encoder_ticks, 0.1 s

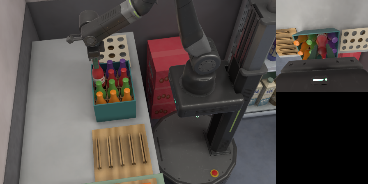R joints 1 30 91 0 59 -1, 512 -72 230, 0 0 -100, 1 -100 0, 27. Torso joints 473. Base. Camera 453 873 1238, -8 -60 -79, -99 14 0
2057,2386,3089,2045,2719,2037,27,473,0,0,2048

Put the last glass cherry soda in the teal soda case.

2056,2415,3109,2045,2670,2037,0,473,0,0,2048
